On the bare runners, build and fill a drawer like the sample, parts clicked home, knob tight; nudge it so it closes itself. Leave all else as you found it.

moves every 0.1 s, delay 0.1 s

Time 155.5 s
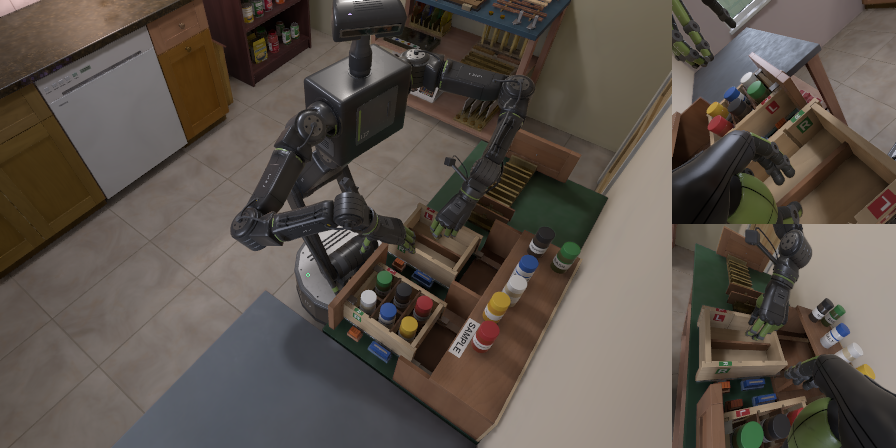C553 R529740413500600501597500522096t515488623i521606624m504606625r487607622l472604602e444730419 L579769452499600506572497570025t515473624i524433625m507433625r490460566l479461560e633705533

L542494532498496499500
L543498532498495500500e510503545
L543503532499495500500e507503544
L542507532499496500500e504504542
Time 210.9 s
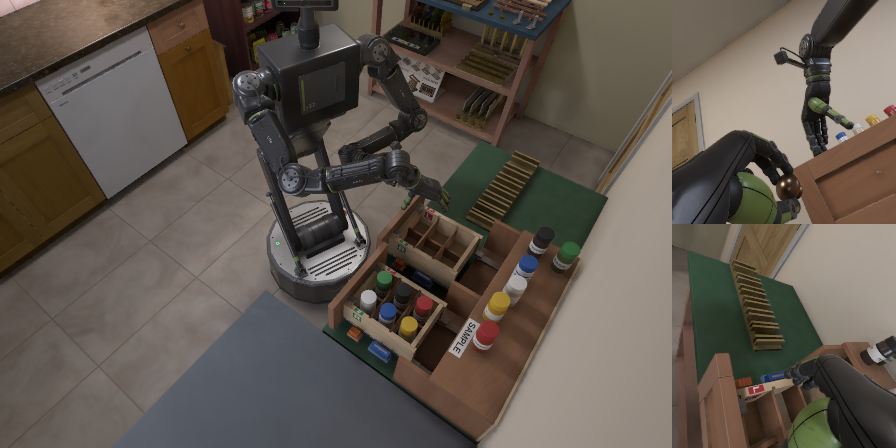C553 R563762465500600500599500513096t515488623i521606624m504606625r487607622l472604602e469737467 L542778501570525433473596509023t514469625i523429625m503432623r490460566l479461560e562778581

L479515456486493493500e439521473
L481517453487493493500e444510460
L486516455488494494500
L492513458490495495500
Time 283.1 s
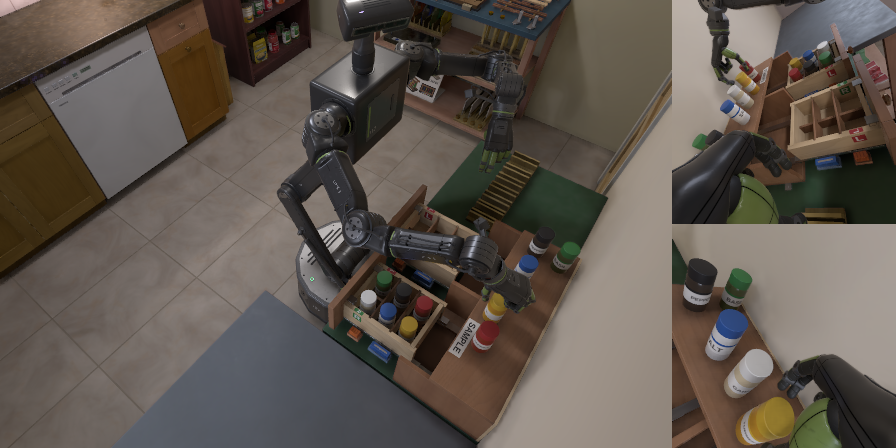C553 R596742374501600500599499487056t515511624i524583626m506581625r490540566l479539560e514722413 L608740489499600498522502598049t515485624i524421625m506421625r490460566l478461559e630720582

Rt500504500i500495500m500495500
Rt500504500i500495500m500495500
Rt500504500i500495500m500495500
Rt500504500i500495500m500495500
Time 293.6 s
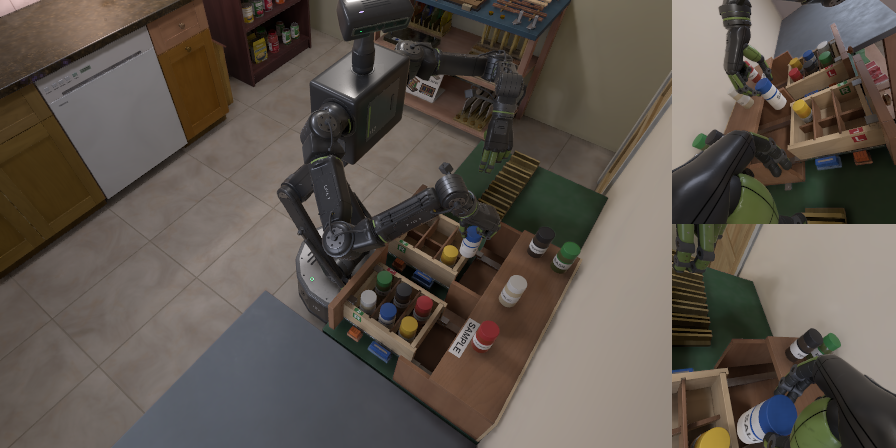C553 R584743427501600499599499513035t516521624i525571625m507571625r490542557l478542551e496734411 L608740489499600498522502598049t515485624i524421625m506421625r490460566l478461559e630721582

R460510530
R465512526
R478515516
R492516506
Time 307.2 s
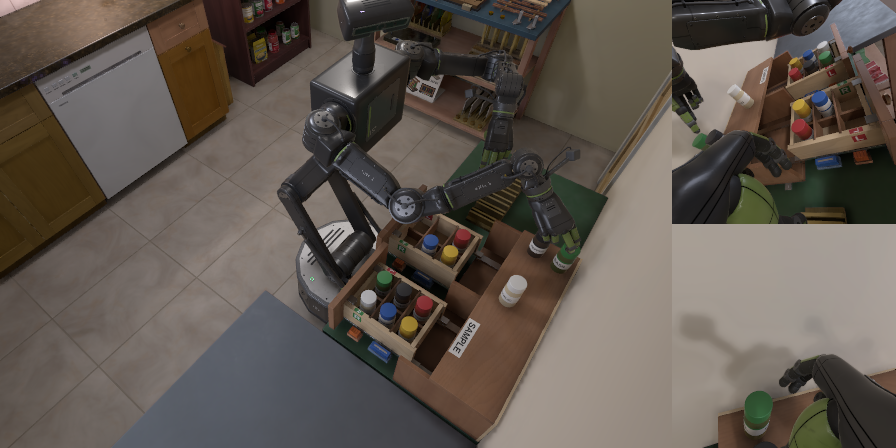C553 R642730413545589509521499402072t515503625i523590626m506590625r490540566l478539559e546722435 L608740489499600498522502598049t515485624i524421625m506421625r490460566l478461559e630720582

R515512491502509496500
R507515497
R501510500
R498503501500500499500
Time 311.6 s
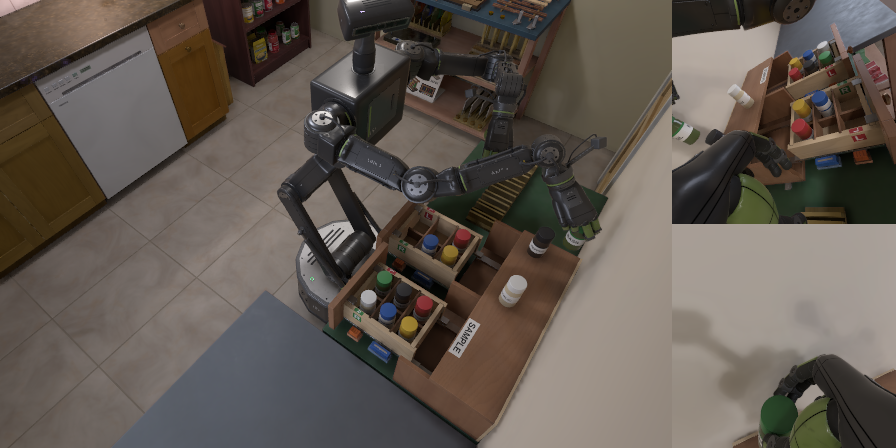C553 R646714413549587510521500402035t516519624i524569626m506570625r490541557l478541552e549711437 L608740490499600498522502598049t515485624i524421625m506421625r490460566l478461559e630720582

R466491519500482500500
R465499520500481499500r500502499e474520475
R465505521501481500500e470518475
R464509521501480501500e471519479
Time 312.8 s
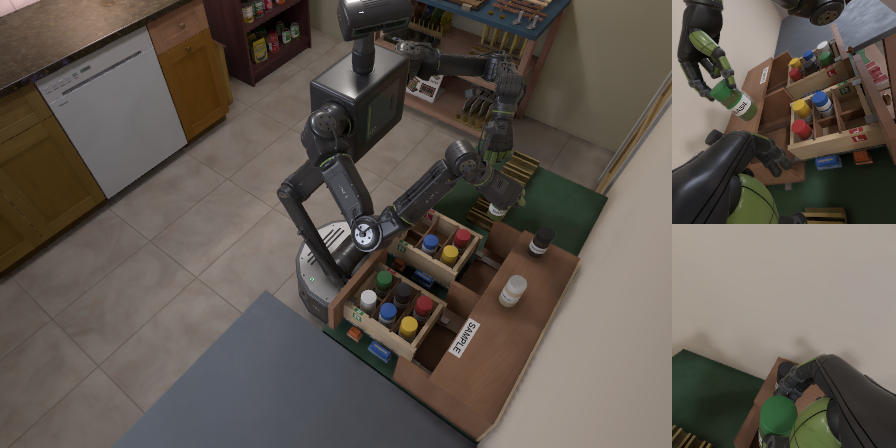C553 R602723441526587542586499449035t516519624i524569626m506570625r490543555l478542550e516738418 L608740489499600498522502598049t515485624i524421625m506421625r490460566l478461559e630721582

R466520522500481500500
R467521523500480500500
R467522523500480501500
R467522522501481501500
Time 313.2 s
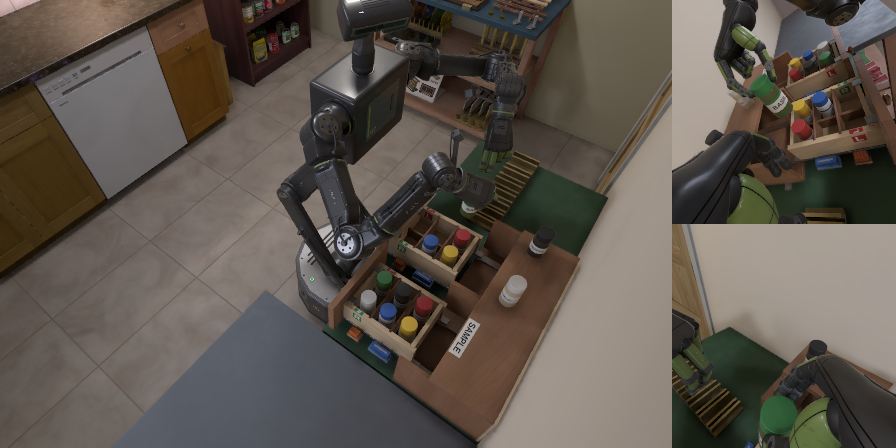C553 R587732451513587548597499475035t516519624i524569626m506570625r490543555l478542550e505746418 L608740489499600498522502598049t515485624i524421625m506421625r490460566l478461559e630721582

R467522522501481500500
R467522522500481500500
R469524521500483500500
R474525519500485500500
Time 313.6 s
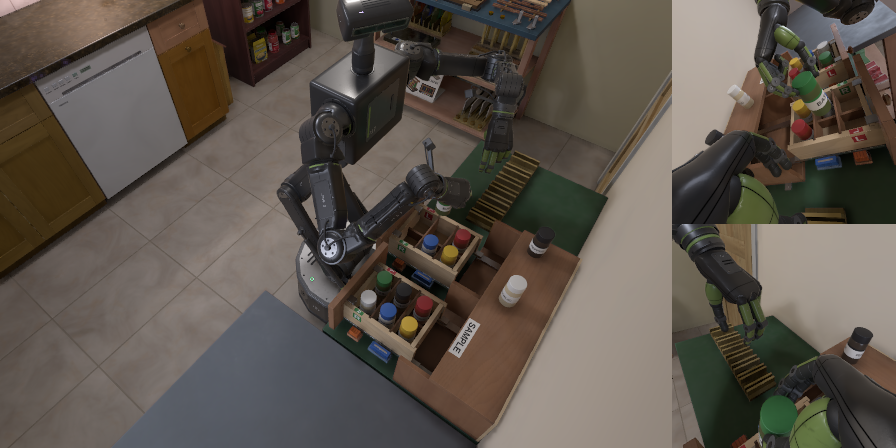C553 R573742460499587549600499503035t516519624i524569626m506570625r490543555l478542550e494753420 L608740489499600498522502598049t515485624i524421625m506421625r490460566l478461559e630721582

R484523511500491501500
R494518504500496501500
R498510501
hold
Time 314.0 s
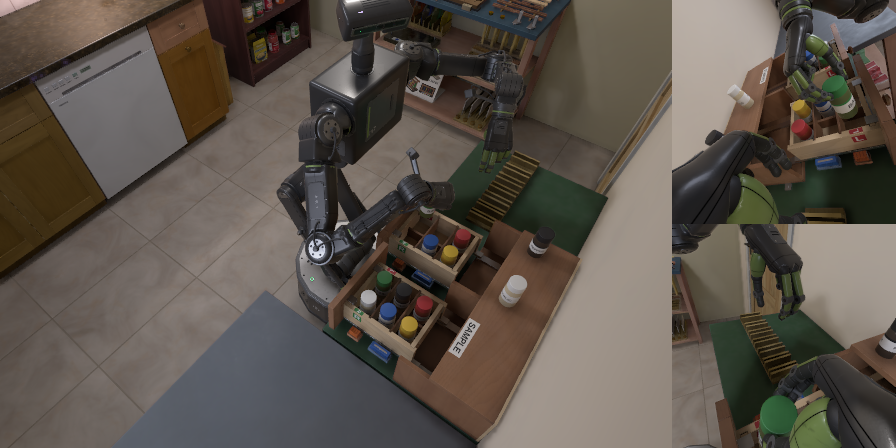C553 R567751464493587549599500514035t516519624i524569626m506570625r490543555l478542550e489757422 L608740489499600498522502598049t515485624i524421625m506421625r490460566l478461559e630721582

hold
hold
hold
R500499501
R501499501
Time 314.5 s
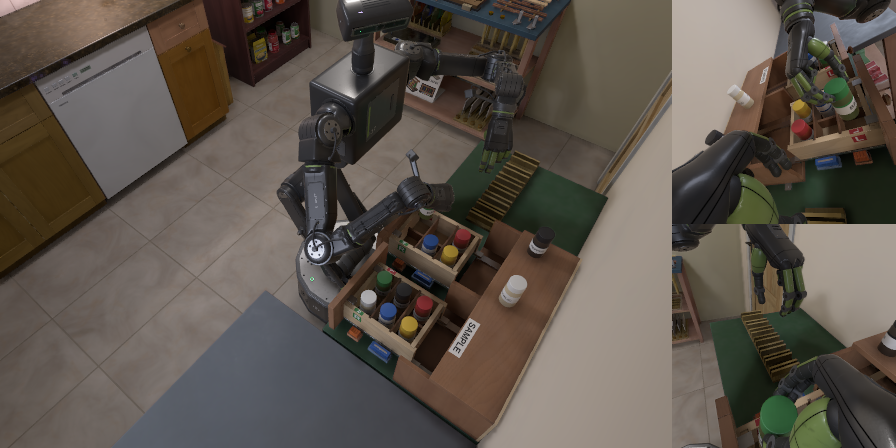C553 R567752464493587549599500514035t516519624i524569626m506570625r490543555l478542550e489757422 L608740489499600498522502598049t515485624i524421625m506421625r490460566l478461559e630721582

hold
hold
hold
R497505501499501499500
R496512501498501498500
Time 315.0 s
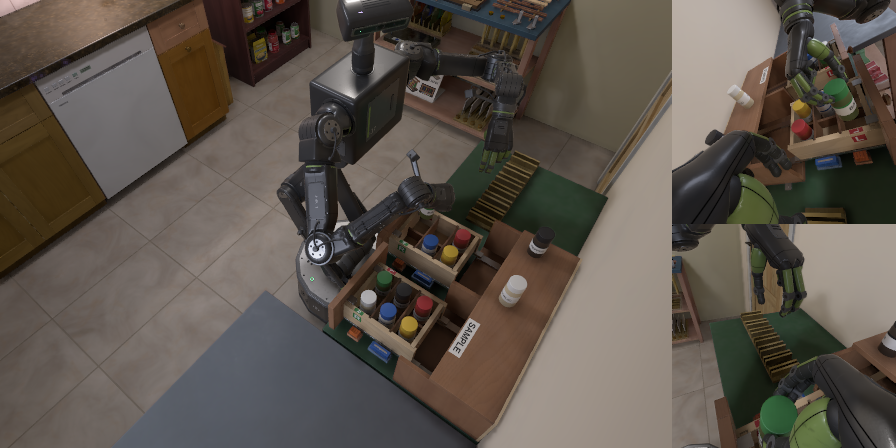C553 R567752464493587549599500514035t516519624i524569626m506570625r490543555l478542550e488757423 L608740489499600498522502598049t515485624i524421625m506421625r490460566l478461559e630721582

R496519501
R497524501
R499528500
R499528500
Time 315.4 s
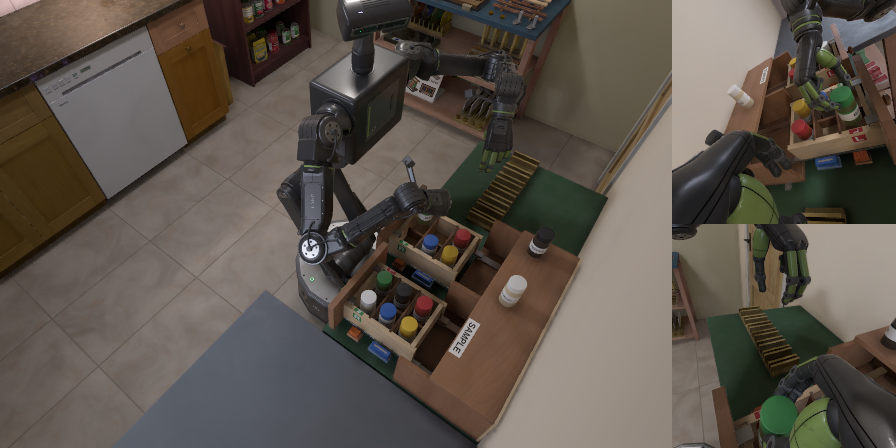C553 R566761464495588548599499514035t516519624i524569626m506570625r490543555l478542550e482761426 L608740489499600498522502598049t515485624i524421625m506421625r490460566l478461559e630721582

R499524501
R499520501
R499514501
R499509500
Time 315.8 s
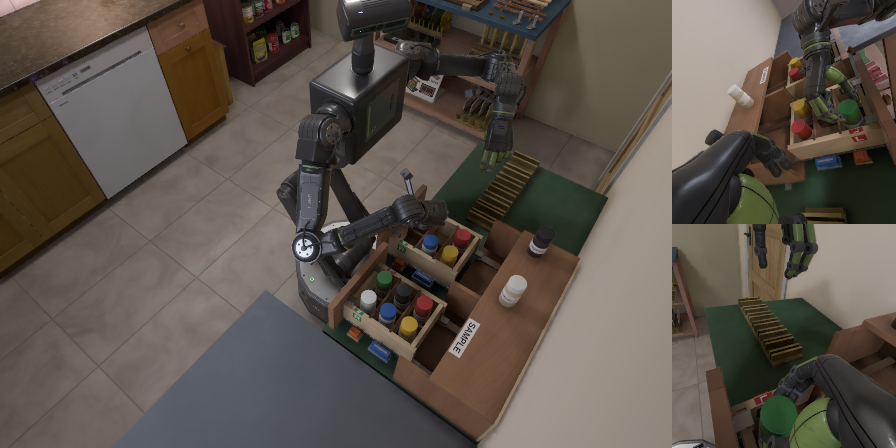C553 R566772464495588548599499514035t516519624i524569626m506570625r490543555l478542550e478763429 L608740489499600498522502598049t515485624i524421625m506421625r490460566l478461559e630721582

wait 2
R499500501
hold
Rt500516497i498492498m500492498
R499499501t500505499i499497499m500497499
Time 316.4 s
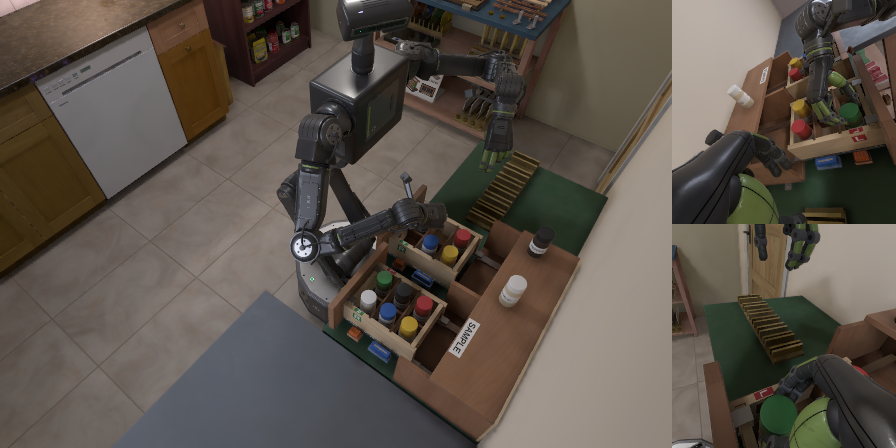C553 R566773464495588548599499513037t516518624i524570625m506570625r490543555l478542550e477764429 L608740489499600498522502598049t515485624i524421625m506421625r490460566l478461559e630721582

Rt500499500i500501500m500501500
R499498501t500497500i501503500m500503500
R499496501t500495500i500505500m500505500
R499490501t499484500i500520500m500519500r500498504l500499504
R501482499499501500500m500519500l500499503
R509472495498501500500t499491500m500514500r500498507l501498506
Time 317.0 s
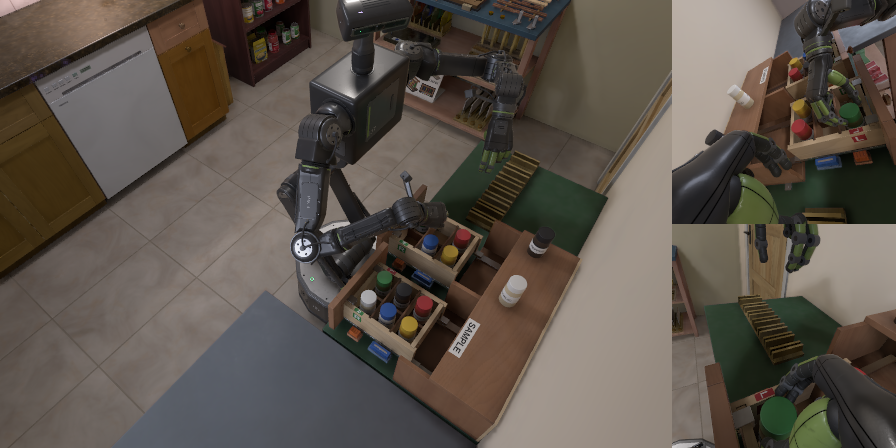C553 R566770464495588548599499513059t516508625i524582626m507582626r490542557l478541552e479762428 L608740489499600498522502598049t515485624i524421625m506421625r490460566l478461559e630721582

R519465490496502500500r500499503l500499502
R530465485494503500500l501498503e545485489
R537468481492504500500t500501500r500500502l501499503
R540469479492504500500
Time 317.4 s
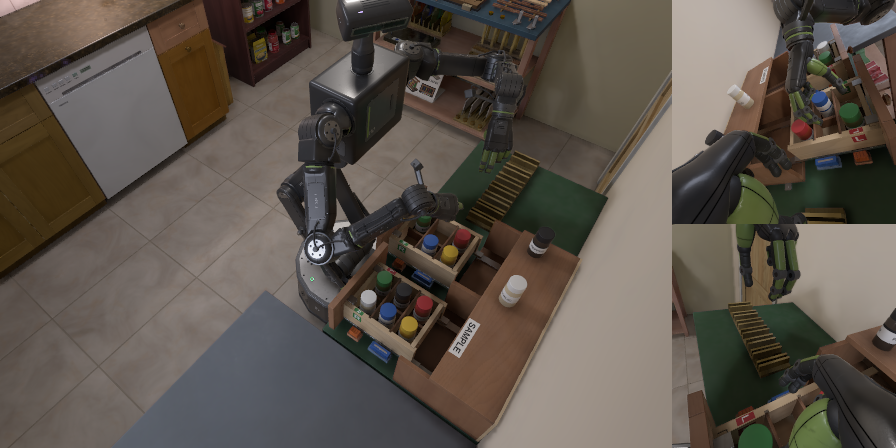C553 R576757458496591542600500510073t515503625i524591626m507591625r490541562l478539556e496756423 L608740489499600498522502598049t515485624i524421625m506421625r490460566l478461559e630720582

R539469478491504500500
R539470478491505500500r500500502l500500501
R540472478491505500500l500500501
R542475477491505500500
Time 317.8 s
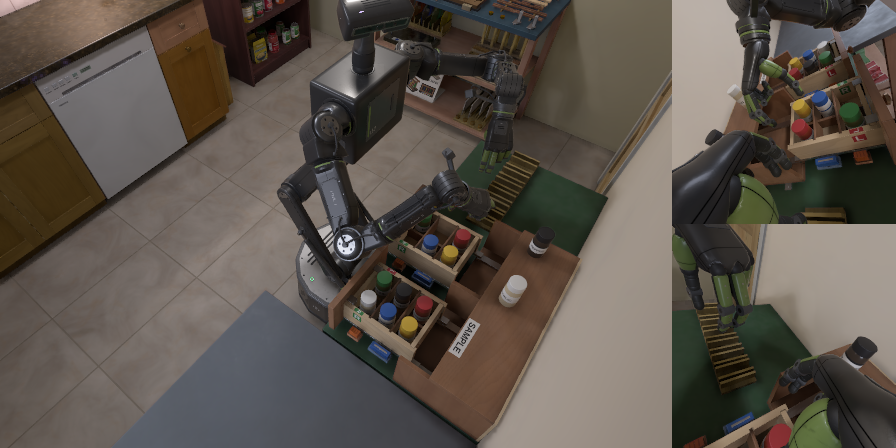C553 R594745448498595530600501503072t515503625i524591626m507591625r490541564l479539559e515743420 L608740489499600498522502598049t515485624i524421625m506421625r490460566l478461559e630721582

R543477476491505500500r500499501
R543479476490505499500
R544482476490505499500
R545484476490505499500
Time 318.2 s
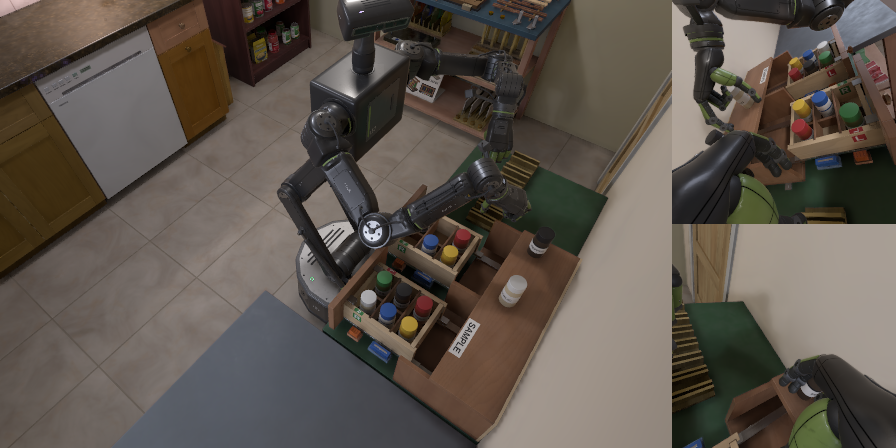C553 R613736437499599517600501496072t515503625i524591626m507591625r491540566l479539559e530729423 L608740489499600498522502598049t515485624i524421625m506421625r490460566l478461559e630720582

R544486475490505500500
R542489476490505500500
R538495479491504499500
R523505487
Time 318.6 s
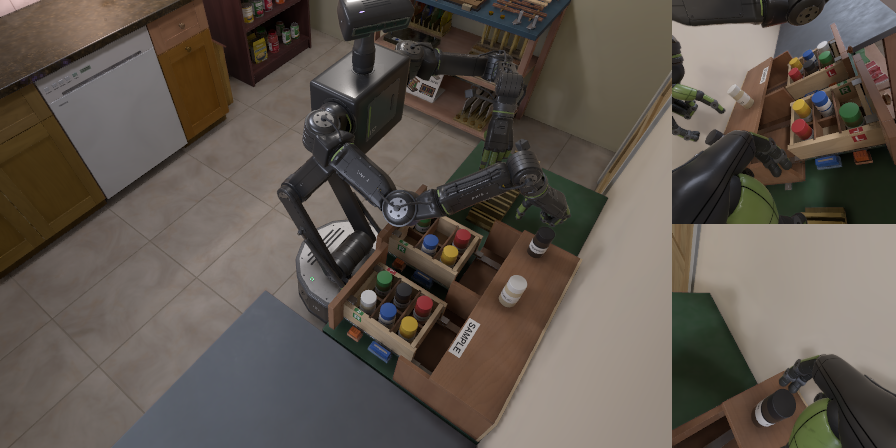C553 R632730426499600504599501489072t515503625i524591626m507591625r491540566l479539559e543715431 L608740489499600498522502598049t515485624i524421625m506421625r490460566l478461559e630720582

R508514494498501499500
R500512498
hold
hold
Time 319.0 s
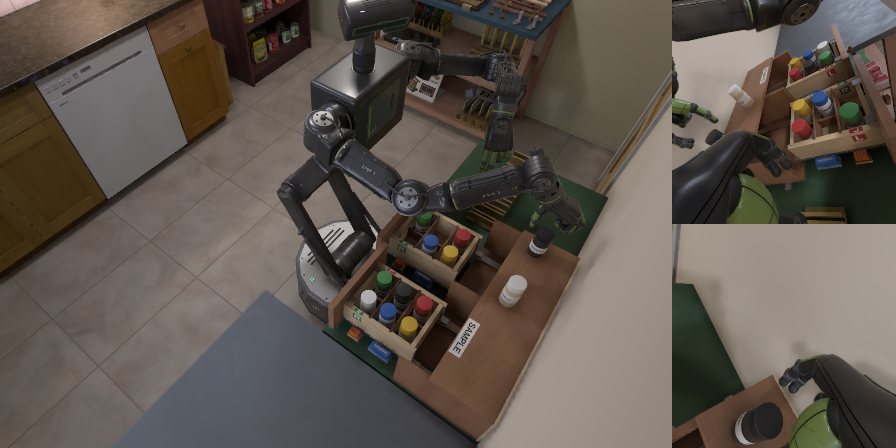C553 R637734424500600501599501487072t515503625i524591626m507591625r491540566l479539559e544716432 L608740489499600498522502598049t515485624i524421625m506421625r490460566l478461559e630720582

hold
hold
hold
hold
R497500500
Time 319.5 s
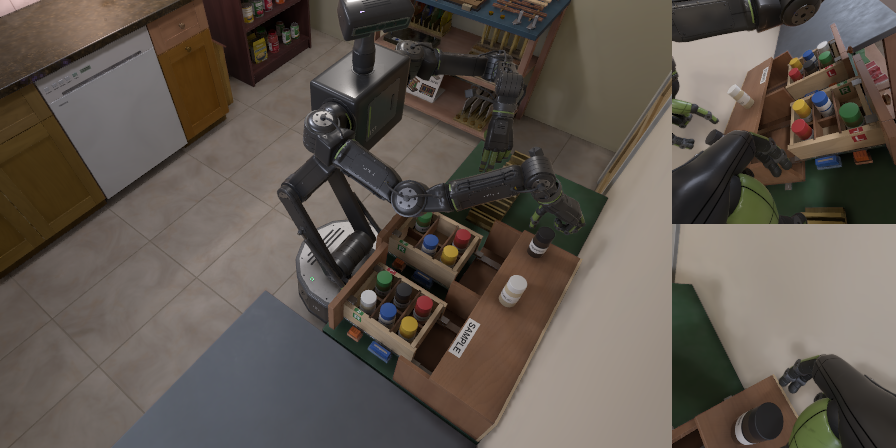C553 R637734424500600500599500487072t515503625i524591626m507591625r491540566l479539559e544716432 L608740490499600498522502598049t515485624i524421625m506421625r490460566l478461559e630720582

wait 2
R498498500
hold
R499501500t500504500i500496500m500495500
R500507499500500499500
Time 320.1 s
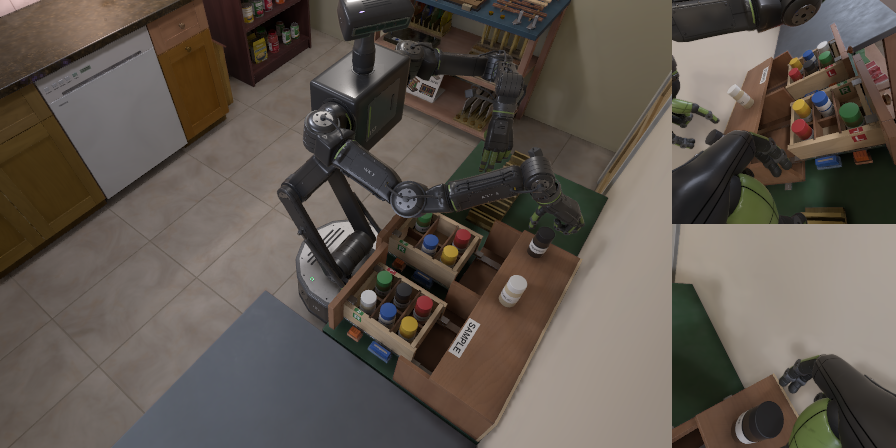C553 R637734424500600501599500487072t515503625i524591626m507591625r491540566l479539559e544717432 L608740490499600498522502598049t515485624i524421625m506421625r490460566l478461559e630720582

R500512499t500504500i500496500m500495500
R500515499499501499500t500504500i500496500m500495500
R499514499t500504500i500496500m500495500
R498511500t500504500i500496500m500495500
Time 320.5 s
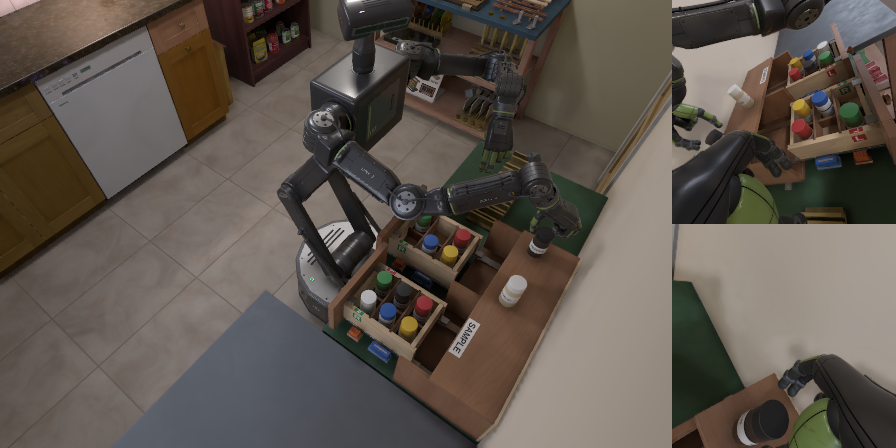C553 R638740423501600500599499487061t515508625i524585626m507584625r491540566l479539559e543721432 L608740489499600498522502598049t515485624i524421625m506421625r490460566l478461559e630720582

R498506500t500504500i500495500m500495500
Rt500504500i500495500m500495500
Rt500504500i500495500m500495500
R498499500t500504500i500495500m500495500
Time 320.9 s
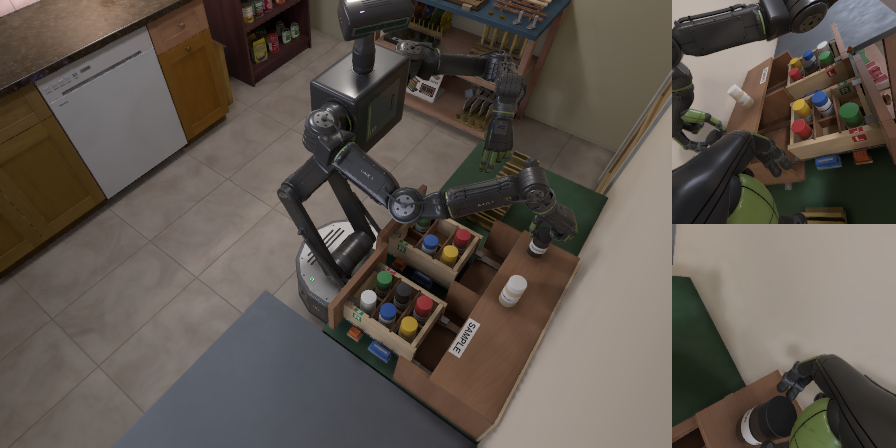C553 R637743423501600500599499487051t515513625i524579626m506578626r491540566l479539559e543722432 L608740489499600498522502598049t515485624i524421625m506421625r490460566l478461559e630720582

Rt500504500i500495500m500495500
Rt500504500i500494500m500495500
Rt500504500i500494500m500495500
Rt500505500i500494500m500495500
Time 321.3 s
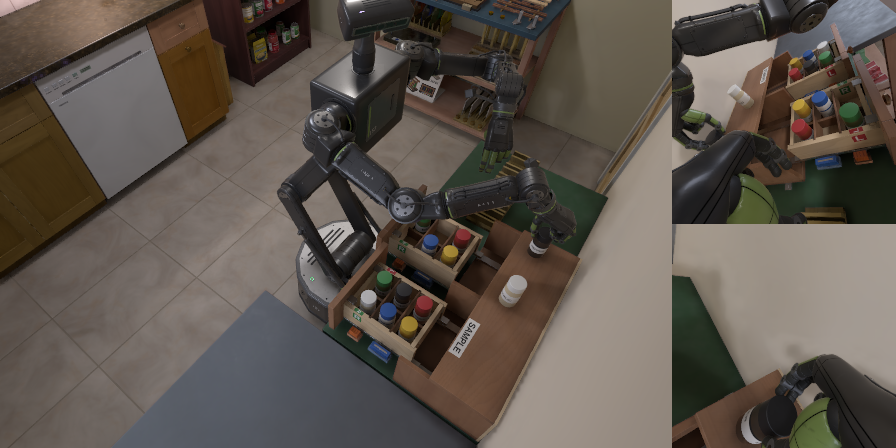C553 R637743423501600500599499487040t515517625i524573626m506572626r491540566l479539559e543722432 L608740489499600498522502598049t515485624i524421625m506421625r490460566l478461559e630720582

Rt499500500i500494500m500499500
Rt500505499i499498499m500498499
Rt501513498i499495499m500495498r500501498l500501498
Rt502522496i499493498m499491497r500500497l501500497
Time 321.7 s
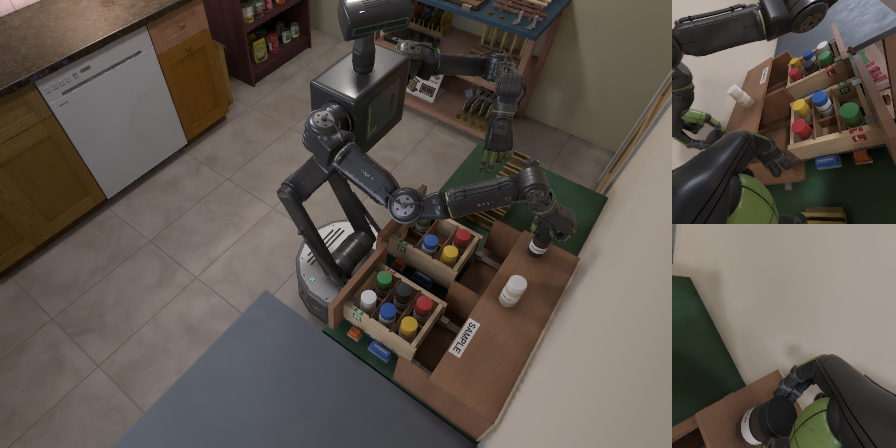C553 R637743423501600500599499487038t515517625i524570626m506570625r491540566l479539559e543722432 L608740489499600498522502598049t515485624i524421625m506421625r490460566l478461559e630720582

Rt502522496i499490498m499491497
Rt502522495i499488497m500489496r500500497l501501497
R499494500r499500497l501500497
R498487501
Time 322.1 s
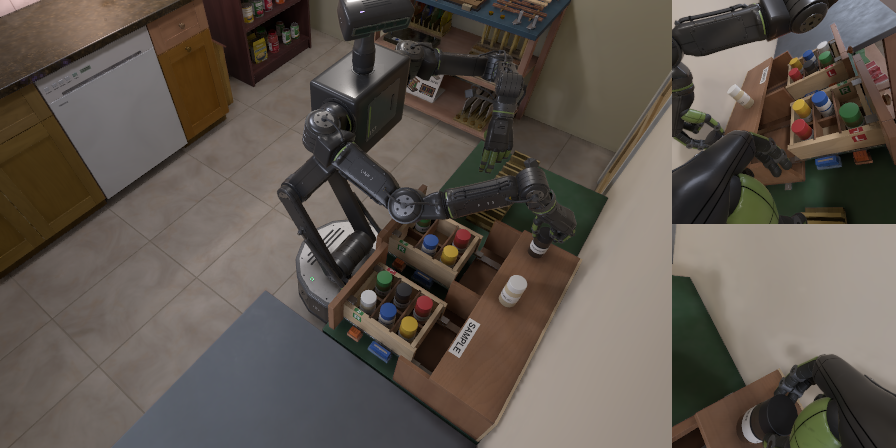C553 R637743423501600500599499487035t515520625i524570626m506570625r491540562l479539556e543722432 L608740489499600498522502598049t515485624i524421625m506421625r490460566l478461559e630721582

R489484506500499500500r500500497l500500498
R474487515500498500500
R462494522500497500500
R455500527501496500500r500501498l500501498
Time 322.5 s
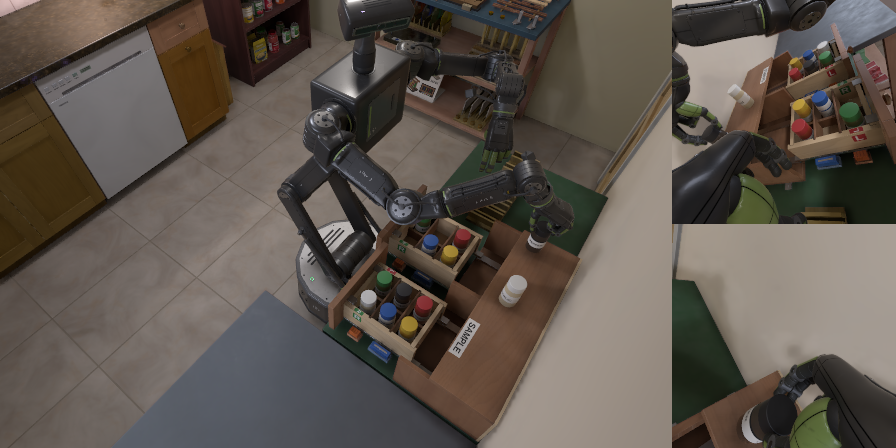C553 R631738427501600499599499488035t515520625i525570626m507570625r491540559l479540553e537725427 L608740490499600498522502598049t515485624i524421625m506421625r490460566l478461559e630720582

R452503528501496500500e470522484
R451504529501495500500
R452505529501495501500r499501499l500501499
R452506528500495501500
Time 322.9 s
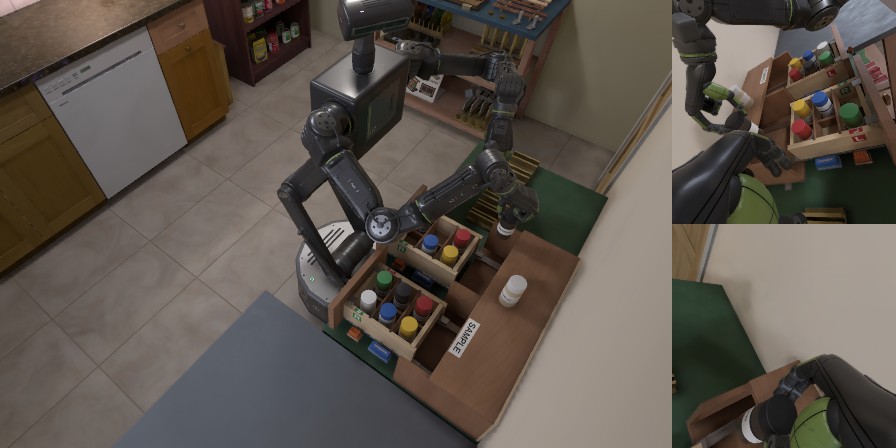C553 R611739439502600500600498495035t515520625i525570626m507570625r491541557l479540552e525735421 L608740489499600498522502598049t515485624i524421625m506421625r490460566l478461559e630720582

R451506527500494501500
R451507526501493500500m499489497r500501499l500501500
R452511523501492501500
R455516518501491501500
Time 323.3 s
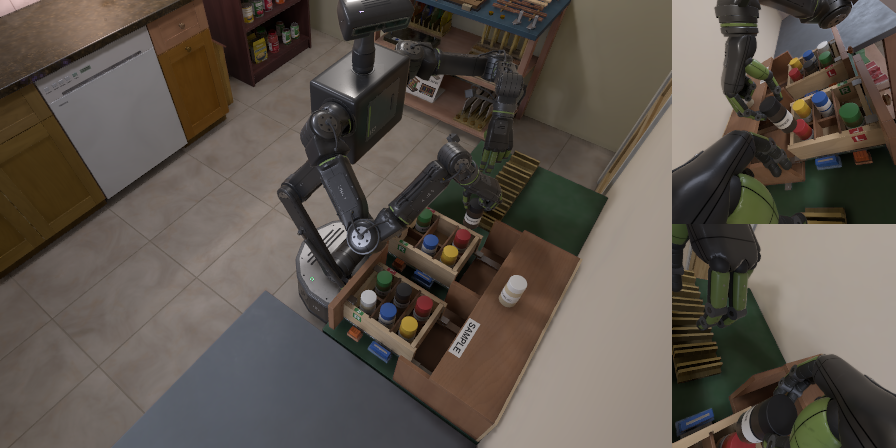C553 R590743451502600500600498504035t515520625i525570626m507569625r490542556l478542551e512742418 L608740489499600498522502598049t515485624i524421625m506421625r490460566l478461559e630720582

R467519512500492501500
R483519505
R495514502
hold
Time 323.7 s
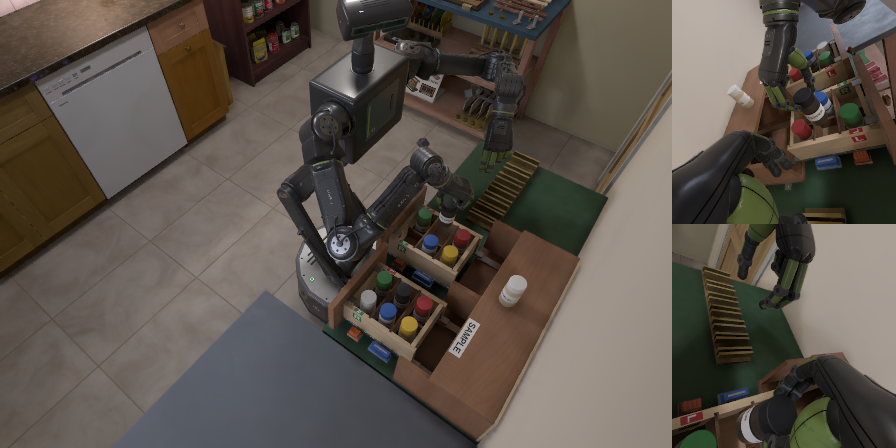C553 R579751454501600500599499513035t515520625i525570626m506569626r490542556l478542551e502747418 L608740489499600498522502598049t515485624i524421625m506421625r490460566l478461559e630721582

R500501501
hold
hold
R499504500500499500500
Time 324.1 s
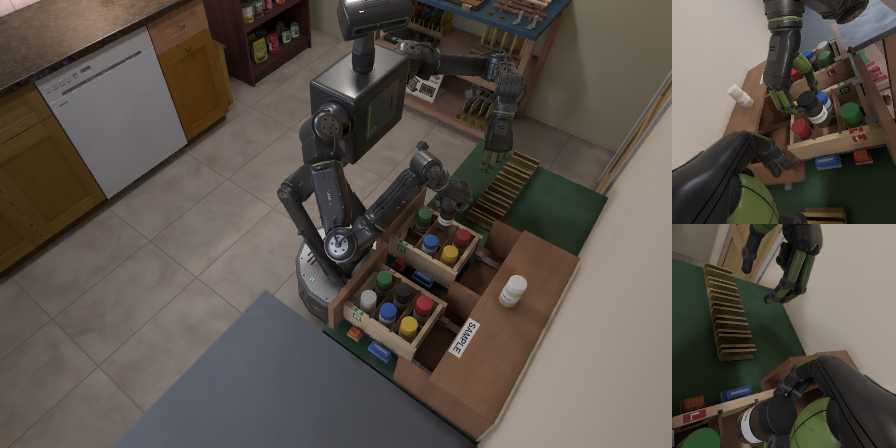C553 R579752455501600500599499513035t515520625i525570626m506569626r490542556l478542551e502747418 L608740489499600498522502598049t515485624i524421625m506421625r490460566l478461559e630721582

R499511500499499500500
R499520500
R499525500
R499528500
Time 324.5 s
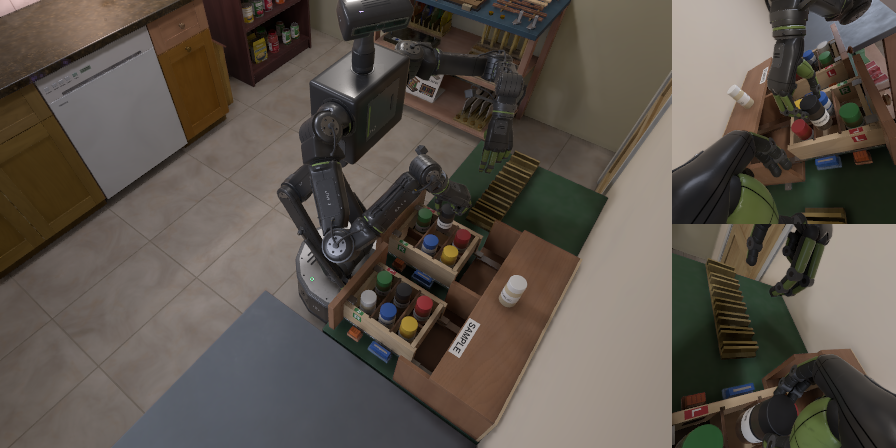C553 R579758455501600499599499514035t515520625i525570626m506569626r490542556l478542551e498750419 L608740489499600498522502598049t515485624i524421625m506421625r490460566l478461559e630720582

R499528500
R499524501
R499519501
R499513501
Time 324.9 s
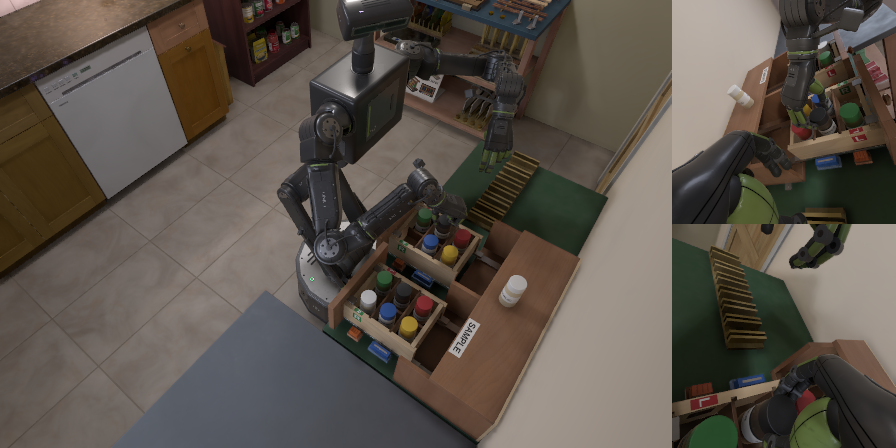C553 R579770455501600499599499514035t515520625i525570626m506569626r490542556l478542551e493755422 L608740489499600498522502598049t515485624i524421625m506421625r490460566l478461559e630720582

R499508500
R499504500
hold
hold
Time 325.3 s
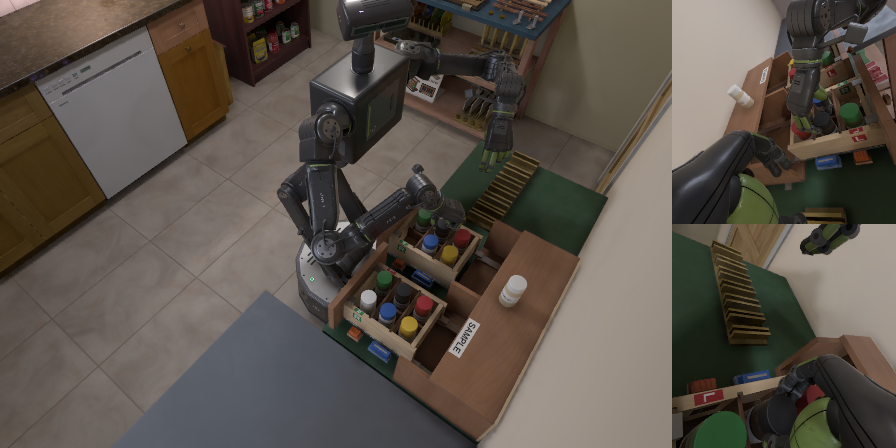C553 R579773454501600499599499514035t515520625i525570625m506569626r490542556l478542551e492756422 L608740489499600498522502598049t515485624i524421625m506421625r490460566l478461559e630720582

Rt501511498i499494499m500494498
R499499501t500499500i500499500m500499500
R499498501t500498500i500502500m500502500
R499497500t500496500i500504500m500505500
R499490500t500492500i500512500m500513500r500499502l500499501
R499482499t500483499i499519499m500521499r500497503l501498505
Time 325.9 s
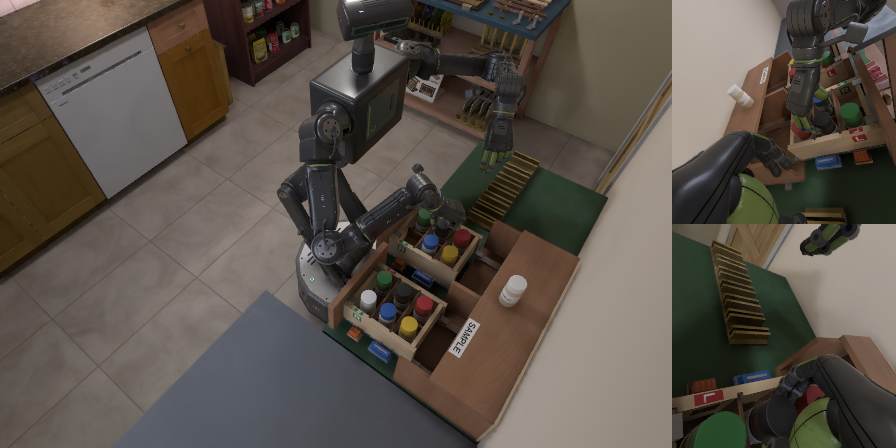C553 R579772454501600499599499514042t515516625i525573626m506573626r490542556l478542551e493755422 L608740489499600498522502598049t515485624i524421625m506421625r490460566l478461559e630721582

R502473493501501500500t500488500i499516500m500516500r500499506l500499503
R507466483502504500500r500499504l501498506
R511466472503506500500i500502500r500500503
R514468463504508500500r500500502
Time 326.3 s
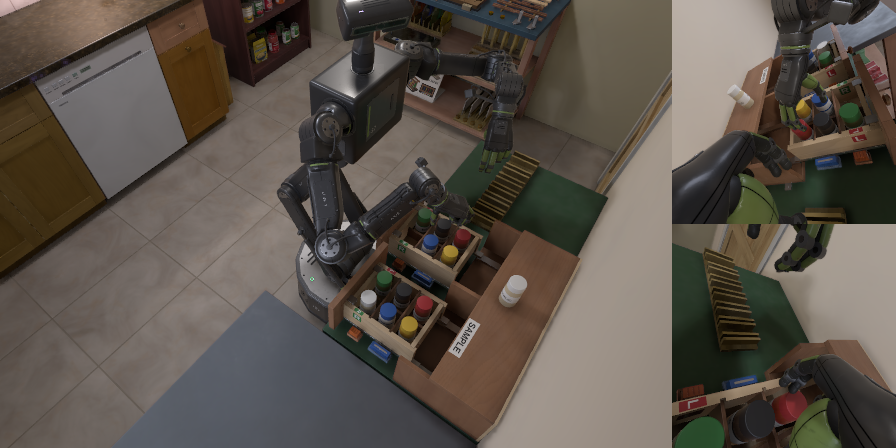C553 R581761449501600501600499510073t515503625i524591626m506591626r490540562l478540556e498749418 L608740489499600498522502598049t515485624i524421625m506421625r490460566l478461559e630720582

R515470458505509499500t500501500r500500502l500500502
R515471458505509499500r500500502
R516472458505509499500r500500502
R516473458505509499500r500500502
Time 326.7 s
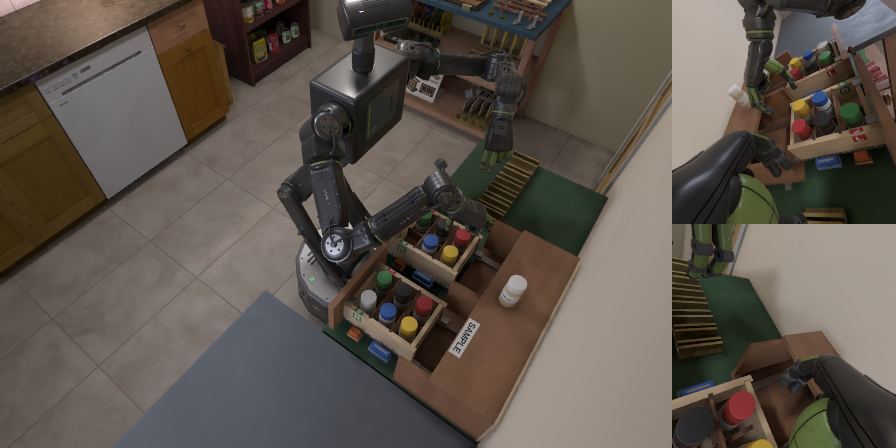C553 R588748432502600508600498497072t515503625i524590625m506591626r490540564l478539559e503742415 L608740489499600498522502598049t515485624i524421625m506421625r490460566l478461559e630720582

R516475457504509499500
R517477456504509499500
R517480455505510499500
R517482454505510499500
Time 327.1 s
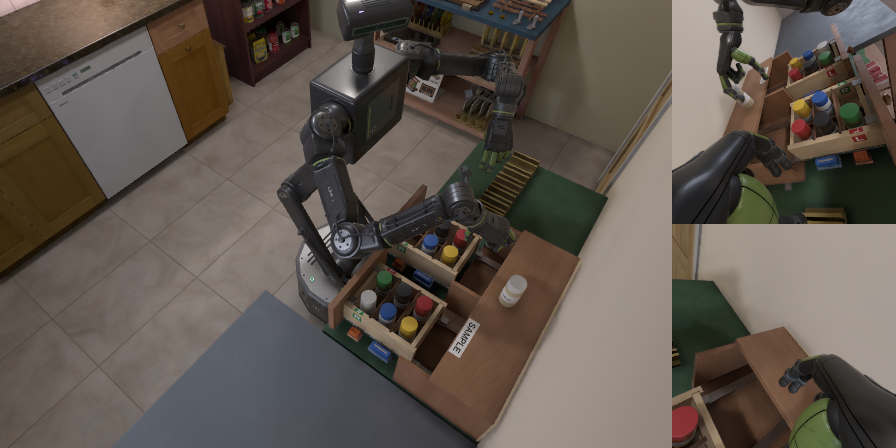C553 R596738413504599515599498483072t515503625i524590625m506591626r490540566l478539559e510733414 L608740489499600498522502598049t515485624i524421625m506421625r490460566l478461559e630720582

R518484453505510499500
R518486454504510499500
R517490457504510499500
R515496462504509499500
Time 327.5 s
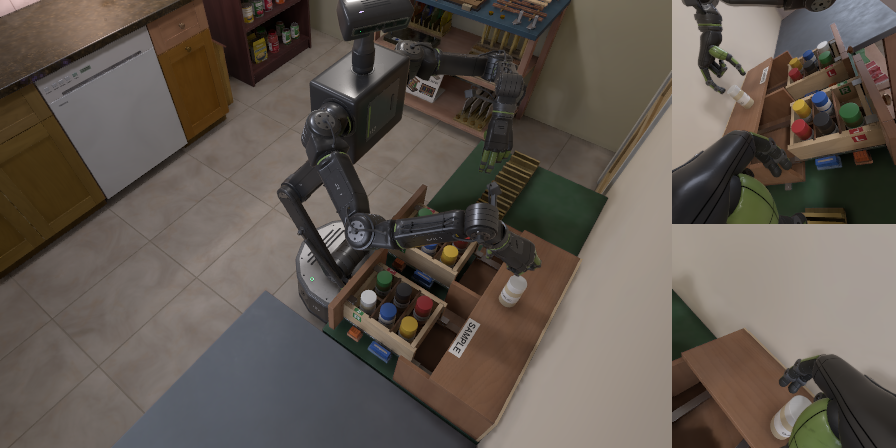C553 R605732393508597523595499469072t515503625i524590625m506591626r490540566l478539559e520722415 L608740489499600498522502598049t515485624i524421625m506421625r490460566l478461559e630720582

R509505478502506500500
R503512494
R500510501
hold
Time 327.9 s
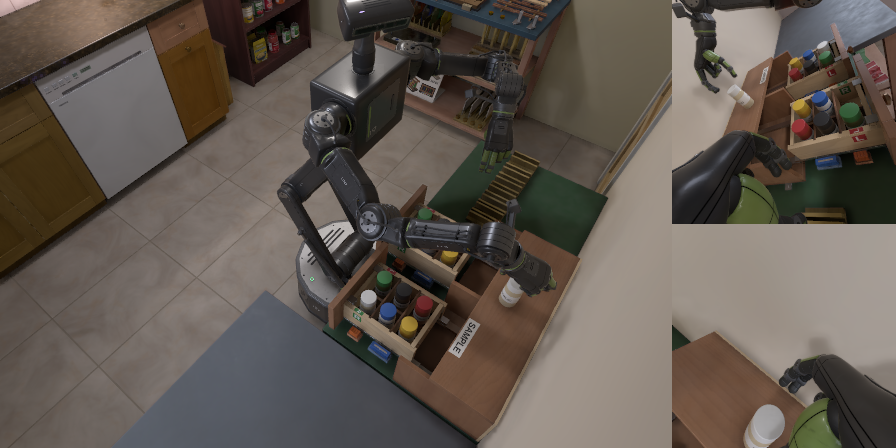C553 R608735385509596525593501462072t515503625i524590625m506591626r490540566l478539559e523720416 L608740489499600498522502598049t515485624i524421625m506421625r490460566l478461559e630720582

hold
R499499501
hold
hold
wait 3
